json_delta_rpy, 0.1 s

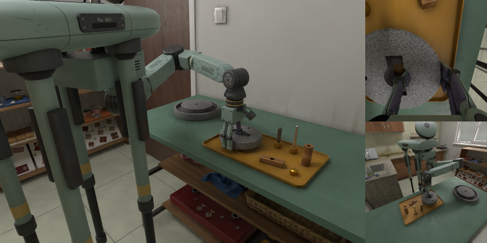R 426 -331 35, -1 0 -100, -95 32 1, 57. Base. Camera -388 -573 474, 80 45 -39, 48 -88 -4

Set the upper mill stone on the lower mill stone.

{"arm": {"position": {"x": 0.6, "y": 0.9, "z": 6.1}, "rotation": {"roll": 0.0, "pitch": -0.2, "yaw": 0.7}, "grip": 0.39}}
